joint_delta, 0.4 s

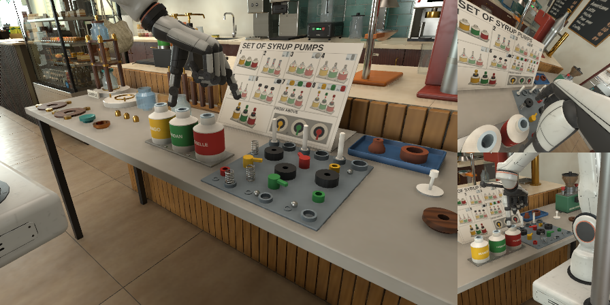R joints -2 2 125 -67 49 81, 568 -94 162, 3 -6 -100, 59 -81 7, 98, tips 22 -15 175, 24 147 177, 8 61 110, -14 57 94, -30 56 85. Torso joints 472. Base. Camera 19 -576 338, 73 55 -41, 59 -81 -4

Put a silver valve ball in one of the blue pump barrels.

R502499500501498498499t500500500i498499500m501500496r500500499l500500500
